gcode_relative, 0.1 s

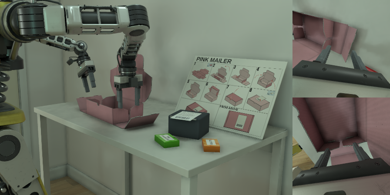R 470 -91 878, 1 0 -100, 100 -4 1, 72. L 483 245 901, -2 -44 -90, 4 90 -44, 64. Base. Camera -326 -1181 1172, 62 76 -19, 78 -63 0

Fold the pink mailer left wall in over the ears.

T1 G91 G1 X0.0 Y0.0 Z0.0 A0.0 B0.0 C0.0 S73.3
T2 G91 G1 X-0.3 Y0.2 Z-0.5
